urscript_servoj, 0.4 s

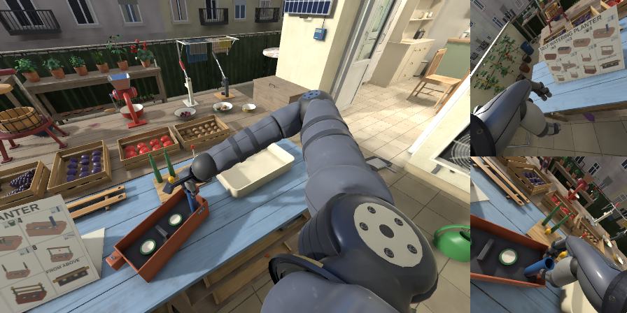R joints 99 59 -121 122 40 -59 88, 507 -243 161, 1 1 -100, 100 -8 1, 20, tips 16 30 124, 24 65 125, 7 65 125, -11 43 56, -22 42 51. L joints 72 107 -60 129 83 -65 33, 392 431 338, 0 0 -100, -100 -10 0, 58, tips 15 -10 125, 23 -83 125, 6 -83 125, -10 -40 66, -22 -39 59. Torso joints 758. Base. Head -46 40. Camera 109 -61 679, 53 -55 -65, -72 -69 0
servoj([1.7272, 1.0233, -2.1193, 2.1263, 0.6991, -1.0263, 1.5363]) # right
rq_move(203) # right
set_thumb([0.016, 0.030, 0.124]) # right
set_index([0.024, 0.065, 0.125]) # right
set_middle([0.007, 0.065, 0.125]) # right
set_ring([-0.011, 0.043, 0.056]) # right
set_little([-0.022, 0.042, 0.051]) # right
servoj([1.2550, 1.8615, -1.0409, 2.2544, 1.4469, -1.1340, 0.5822]) # left
rq_move(100) # left
set_thumb([0.015, -0.010, 0.125]) # left
set_index([0.023, -0.083, 0.125]) # left
set_middle([0.006, -0.083, 0.125]) # left
set_ring([-0.010, -0.040, 0.066]) # left
set_little([-0.022, -0.039, 0.059]) # left
set_torso([0.758])
set_base([0.000, 0.000, 0.0000])
set_head([-0.8026, 0.7060])

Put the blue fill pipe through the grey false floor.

servoj([1.7000, 1.0185, -2.1209, 2.1169, 0.6691, -1.0185, 1.5530]) # right
rq_move(242) # right
set_thumb([0.019, 0.063, 0.111]) # right
set_index([0.021, 0.048, 0.119]) # right
set_middle([0.006, 0.050, 0.118]) # right
set_little([-0.021, -0.039, 0.059]) # left
set_base([0.000, 0.000, -0.0004])
